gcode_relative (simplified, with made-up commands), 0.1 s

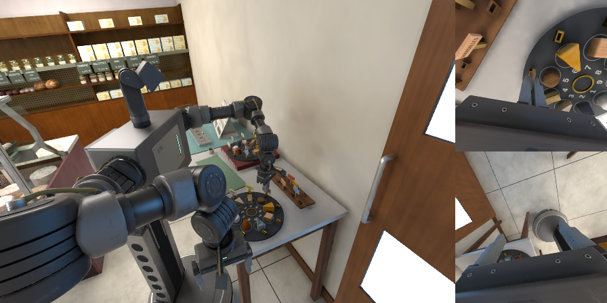R 410 -360 1141, 0 0 -100, -88 -47 0, 110. L 495 224 924, 0 1 -100, -50 -86 -1, 4. Base. Camera 519 -637 1667, -21 84 -50, 98 19 -9

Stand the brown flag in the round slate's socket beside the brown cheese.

T2 G91 G1 X0.3 Y-0.1 Z0.6 A0.0 B0.0 C0.0 S17.0
